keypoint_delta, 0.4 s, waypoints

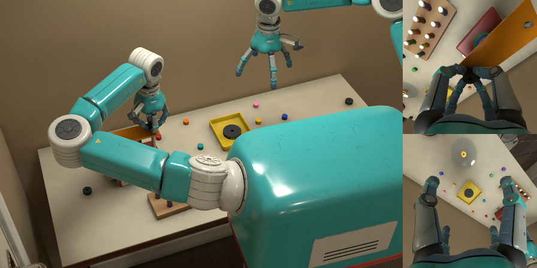R 168 925 1167, 0 100 0, -97 0 -26, 126, tips 0 -73 123, 72 0 123, 0 72 123, -72 0 123. L -141 1060 1087, 0 100 0, -94 0 -34, 19, tips 0 16 122, 17 0 122, 0 -16 122, -16 0 123. Base. Camera 1230, 0 71 70, 100 0 0

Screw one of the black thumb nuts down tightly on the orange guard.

R500500499501500501501500501 L500498500516501527483501473t500490495i487500494m500514493r515500493 B500500500
